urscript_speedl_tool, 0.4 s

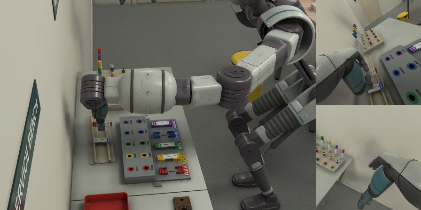R -82 731 1902, 0 100 0, -99 0 -11, 119, tips 21 -14 152, 30 130 154, 6 130 155. L -195 958 1265, 0 100 -1, 21 -1 -98, 4, tips 24 -40 134, 27 -73 135, 9 -55 79. Camera 1014, 1 57 82, 100 -1 0

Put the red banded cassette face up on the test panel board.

speedl(in_tool([0.000, 0.000, 0.000, 0.00, 0.00, 0.00]), a=5) # right
rq_move(0) # right
set_thumb([0.000, 0.000, 0.000]) # right
set_index([0.000, 0.000, 0.000]) # right
set_middle([0.000, 0.000, 0.000]) # right
speedl(in_tool([0.145, 0.170, -0.034, 0.01, 0.02, 0.02]), a=5) # left
rq_move(255) # left
set_thumb([0.000, 0.000, 0.000]) # left
set_index([0.000, 0.000, 0.000]) # left
set_middle([0.000, 0.000, 0.000]) # left
